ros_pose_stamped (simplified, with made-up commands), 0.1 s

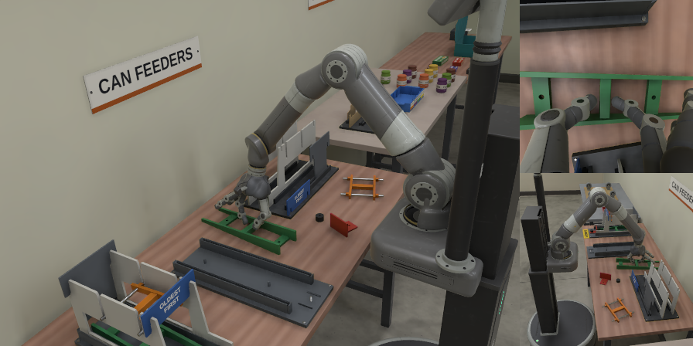R 620 89 846, 10 20 -98, 99 -9 8, 25, tips 0 -29 176, 30 125 156, 0 19 178, -30 125 156. Base. Camera -256 1161 1748, 54 -70 -46, -81 -58 -7
pose: {position: {x: 0.6204, y: 0.0886, z: 0.8460}, orientation: {x: -0.730, y: -0.674, z: -0.105, w: 0.039}}
gripper: {position: 0.0246}
thumb: {thumb_x: 0.0000, thumb_y: -0.0285, thumb_z: 0.1758}
index: {index_x: 0.0303, index_y: 0.1251, index_z: 0.1563}
middle: {middle_x: 0.0000, middle_y: 0.0193, middle_z: 0.1782}
ring: {ring_x: -0.0303, ring_y: 0.1251, ring_z: 0.1563}
base: {forward: 0.0000, left: 0.0000, turn_left: 0.000}

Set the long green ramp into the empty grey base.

pose: {position: {x: 0.6205, y: 0.0888, z: 0.8320}, orientation: {x: -0.730, y: -0.674, z: -0.106, w: 0.039}}
gripper: {position: 0.0155}
thumb: {thumb_x: 0.0000, thumb_y: -0.0236, thumb_z: 0.1758}
index: {index_x: 0.0303, index_y: 0.1247, index_z: 0.1563}
middle: {middle_x: 0.0000, middle_y: 0.0140, middle_z: 0.1782}
ring: {ring_x: -0.0303, ring_y: 0.1247, ring_z: 0.1563}
